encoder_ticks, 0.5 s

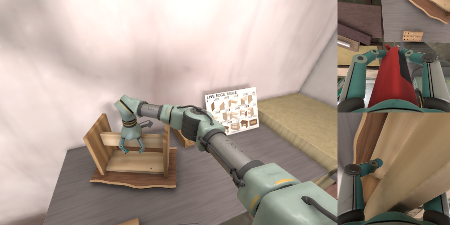R joints 80 6 -83 60 -136 109 40, 594 -15 1020, -1 1 -100, -93 38 2, 56, tips 0 -36 147, 31 18 147, -31 18 147. L joints 143 52 -108 108 -102 131 -53, 377 289 1361, 2 1 -100, 51 -86 0, 39, tips 0 24 145, 19 -17 146, -31 -9 146. Torso joints 497. Base. Head -19 35. Camera 111 -26 1550, 77 -26 -58, -32 -95 0
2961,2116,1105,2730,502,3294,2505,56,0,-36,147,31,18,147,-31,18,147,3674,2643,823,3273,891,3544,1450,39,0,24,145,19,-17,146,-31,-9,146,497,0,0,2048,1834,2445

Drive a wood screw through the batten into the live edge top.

2973,2119,1104,2736,507,3305,2503,56,0,-36,146,31,18,146,-31,18,146,3676,2642,823,3272,891,3546,1449,24,-1,-8,125,-17,6,116,16,13,112,497,0,0,2048,1834,2445
